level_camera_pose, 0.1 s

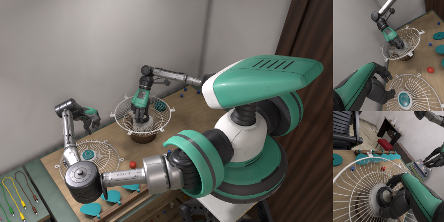R -76 1017 1095, -1 100 -1, -34 -1 -94, 63, tips 15 8 125, 24 86 126, 6 86 125, -10 41 66, -22 39 60. L -279 925 909, 0 100 -1, -35 -1 -94, 26, tips 15 -26 124, 24 -67 125, 6 -67 125, -10 -40 66, -21 -39 59. Base. Camera 1159, 2 67 75, 100 -4 0
R481754524499600499466499406063t500500500i500500500m500500500r500500500l500500500 L430731477500600499465499406026t500500500i500500500m500500500r500500500l500500500 B500500500

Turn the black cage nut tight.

R481754524500600499466499406063l500500499 Ll500500499
